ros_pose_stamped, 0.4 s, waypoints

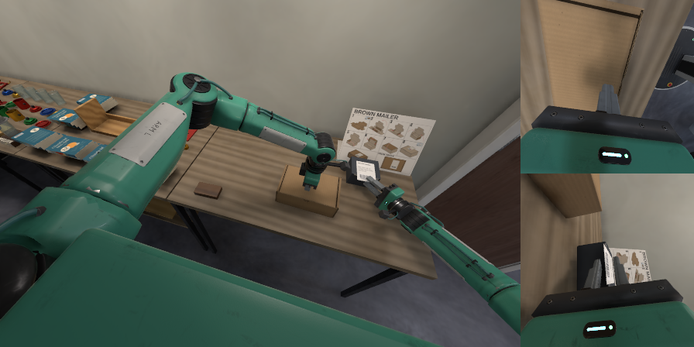R 717 -276 79, 74 67 -8, 6 5 100, 23. L 586 -33 117, 3 1 -100, -100 5 -3, 0. Base. Camera 130 20 711, 61 19 -77, 29 -96 0
right_pose: {position: {x: 0.7168, y: -0.2762, z: 0.0786}, orientation: {x: 0.299, y: 0.671, z: 0.621, w: 0.273}}
right_gripper: {position: 0.0230}
left_pose: {position: {x: 0.5864, y: -0.0328, z: 0.1171}, orientation: {x: -0.690, y: 0.724, z: -0.006, w: 0.012}}
left_gripper: {position: 0.0000}
base: {forward: 0.0000, left: 0.0000, turn_left: 0.000}

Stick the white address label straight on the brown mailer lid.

right_pose: {position: {x: 0.7169, y: -0.2760, z: 0.0786}, orientation: {x: 0.298, y: 0.671, z: 0.621, w: 0.274}}
right_gripper: {position: 0.0004}
left_pose: {position: {x: 0.5870, y: -0.0325, z: 0.1165}, orientation: {x: -0.690, y: 0.724, z: -0.006, w: 0.012}}
base: {forward: -0.0005, left: -0.0001, turn_left: 0.000}
